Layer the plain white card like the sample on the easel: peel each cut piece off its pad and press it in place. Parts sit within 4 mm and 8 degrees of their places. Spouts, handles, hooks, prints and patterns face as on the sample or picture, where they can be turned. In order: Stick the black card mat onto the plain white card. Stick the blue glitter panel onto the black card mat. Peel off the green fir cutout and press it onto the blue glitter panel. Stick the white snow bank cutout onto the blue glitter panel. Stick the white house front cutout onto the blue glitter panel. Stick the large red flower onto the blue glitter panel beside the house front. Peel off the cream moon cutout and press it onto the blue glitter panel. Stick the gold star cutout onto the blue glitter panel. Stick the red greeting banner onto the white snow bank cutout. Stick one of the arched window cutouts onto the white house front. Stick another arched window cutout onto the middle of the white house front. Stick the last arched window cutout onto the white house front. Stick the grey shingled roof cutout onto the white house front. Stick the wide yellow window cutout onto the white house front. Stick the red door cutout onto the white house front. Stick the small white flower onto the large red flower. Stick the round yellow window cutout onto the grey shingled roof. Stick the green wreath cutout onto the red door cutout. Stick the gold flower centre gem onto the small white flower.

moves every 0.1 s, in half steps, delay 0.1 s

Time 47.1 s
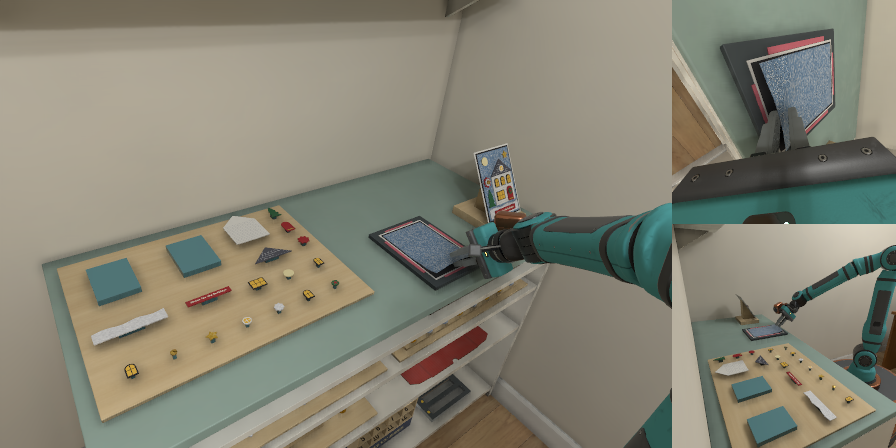C533 R589654452458571557458429557013

R509476485
R502468497495500496500
R498466503488500493487
R491476511478500486500
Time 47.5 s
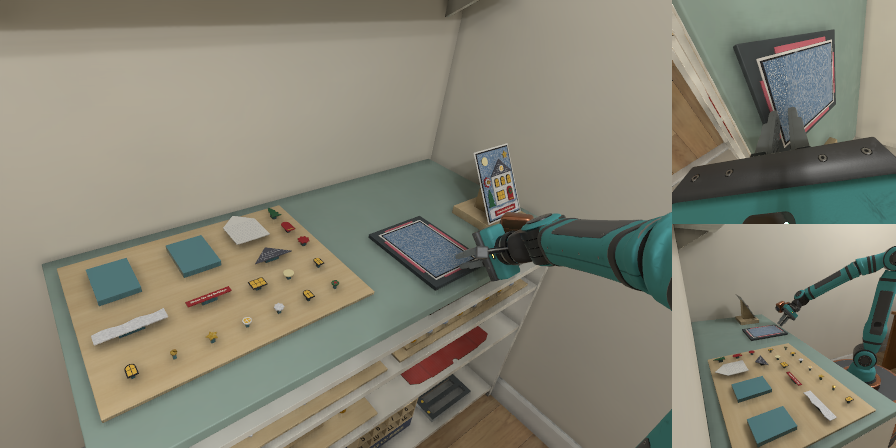C533 R591651450458571557457430557013

R485490516470500480500
R481500523465500474500
R479504529464500471500
R478502531462500470500
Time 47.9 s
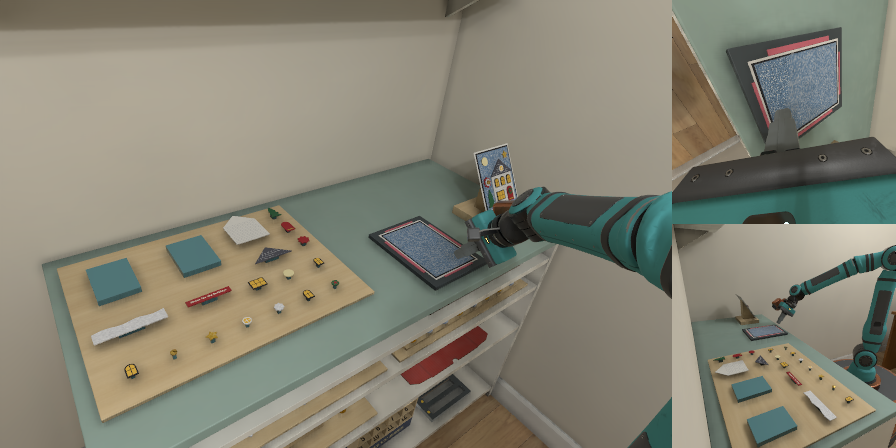C533 R589649452466582545451443566000

R476502532464500471500
R476504532463500473500
R477510531463500473500
R480516527461500471500
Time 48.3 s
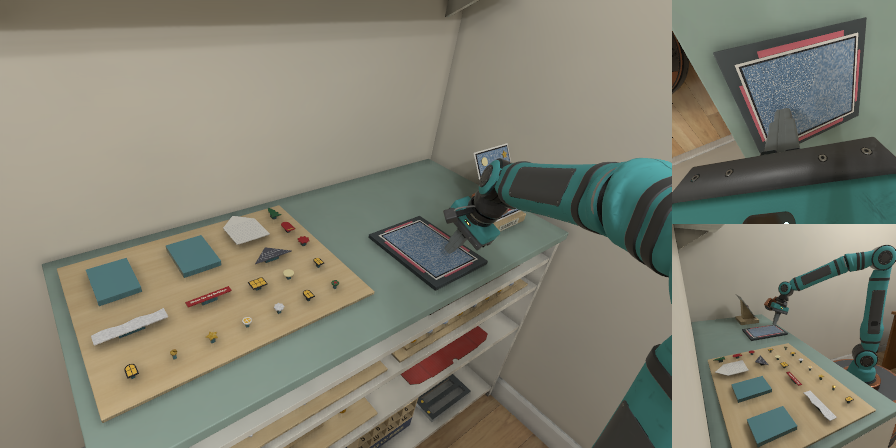C533 R584650459482596524443470577000

R483522522463500473500
R487520518469500477500
R492518511478500483500
R495518504486500489500
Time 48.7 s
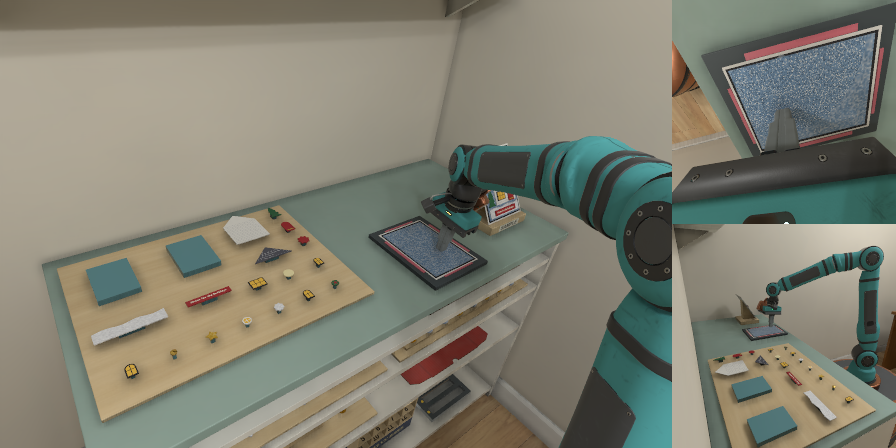C533 R581654463497600504440495580000

R498520499
R500520497
R500516497
hold
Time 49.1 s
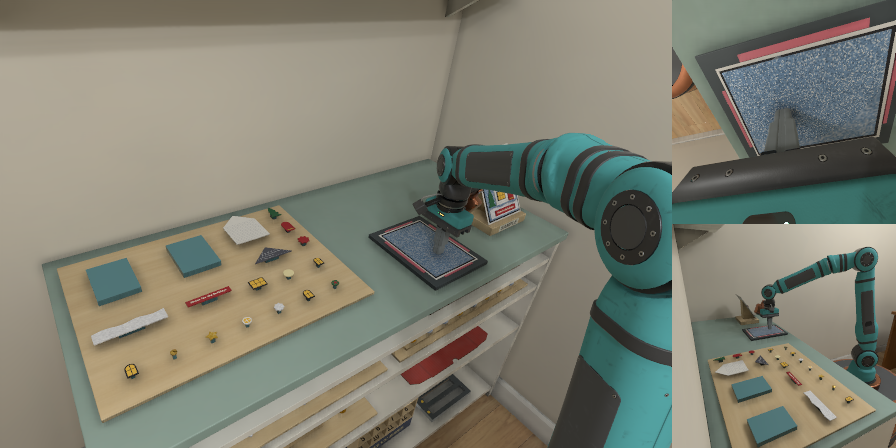C533 R581657463500600499440501580000

hold
hold
R501494498
R498484499
R490464500
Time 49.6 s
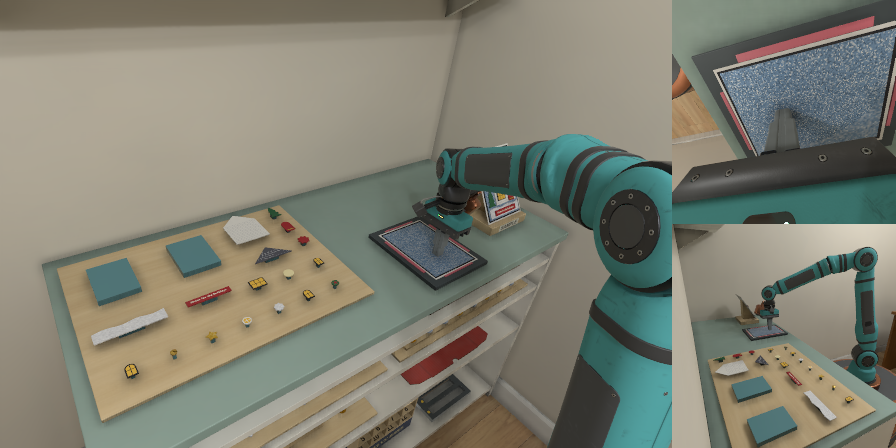C533 R581658463500600499440501580000

R476446505502500501540
R452446512502500501540
R427458521500500500540
R401476529500500500529
